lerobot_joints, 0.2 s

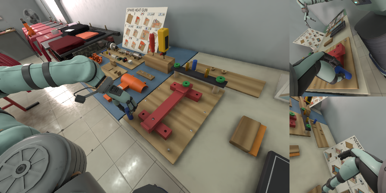R joints 107 91 -62 106 124 -89 51, 539 -272 1085, 0 0 -100, 94 34 0, 81, tips 13 -10 103, 18 89 104, 3 90 105. L joints 102 127 -93 139 148 -58 -37, 335 294 916, -2 -4 -100, -35 94 -3, 14, tips 13 -25 104, 21 -51 105, 5 -52 105. Torso joints 144. Base. Head 36 35. Camera 198 52 1253, 49 49 -72, 57 -81 -15
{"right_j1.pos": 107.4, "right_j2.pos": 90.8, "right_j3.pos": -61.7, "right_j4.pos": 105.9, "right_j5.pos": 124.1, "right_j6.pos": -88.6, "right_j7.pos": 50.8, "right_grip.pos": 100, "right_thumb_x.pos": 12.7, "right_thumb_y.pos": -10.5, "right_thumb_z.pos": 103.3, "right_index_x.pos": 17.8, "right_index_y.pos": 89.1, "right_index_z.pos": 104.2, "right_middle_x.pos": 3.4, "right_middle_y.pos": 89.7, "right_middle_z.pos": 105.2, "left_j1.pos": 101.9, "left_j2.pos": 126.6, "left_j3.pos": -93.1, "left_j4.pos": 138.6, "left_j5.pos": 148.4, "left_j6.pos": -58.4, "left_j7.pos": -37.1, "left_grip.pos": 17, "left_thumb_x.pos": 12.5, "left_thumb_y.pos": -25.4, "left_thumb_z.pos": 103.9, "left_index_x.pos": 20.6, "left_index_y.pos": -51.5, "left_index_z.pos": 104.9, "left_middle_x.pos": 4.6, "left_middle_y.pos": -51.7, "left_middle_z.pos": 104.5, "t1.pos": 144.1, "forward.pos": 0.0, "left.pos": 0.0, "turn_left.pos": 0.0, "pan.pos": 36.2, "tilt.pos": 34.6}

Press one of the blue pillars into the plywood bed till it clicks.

{"right_j1.pos": 107.5, "right_j2.pos": 90.5, "right_j3.pos": -61.7, "right_j4.pos": 105.7, "right_j5.pos": 124.1, "right_j6.pos": -88.8, "right_j7.pos": 50.9, "right_grip.pos": 100, "right_thumb_x.pos": 12.6, "right_thumb_y.pos": -10.3, "right_thumb_z.pos": 103.3, "right_index_x.pos": 17.8, "right_index_y.pos": 89.0, "right_index_z.pos": 104.3, "right_middle_x.pos": 3.4, "right_middle_y.pos": 89.6, "right_middle_z.pos": 105.3, "left_j1.pos": 101.3, "left_j2.pos": 126.2, "left_j3.pos": -94.3, "left_j4.pos": 138.6, "left_j5.pos": 147.3, "left_j6.pos": -57.0, "left_j7.pos": -38.4, "left_grip.pos": 0, "left_thumb_x.pos": 15.1, "left_thumb_y.pos": -46.0, "left_thumb_z.pos": 96.4, "left_index_x.pos": 18.0, "left_index_y.pos": -38.8, "left_index_z.pos": 100.0, "left_middle_x.pos": 4.5, "left_middle_y.pos": -44.0, "left_middle_z.pos": 101.6, "t1.pos": 143.6, "forward.pos": 0.0, "left.pos": 0.0, "turn_left.pos": 0.0, "pan.pos": 36.2, "tilt.pos": 34.6}
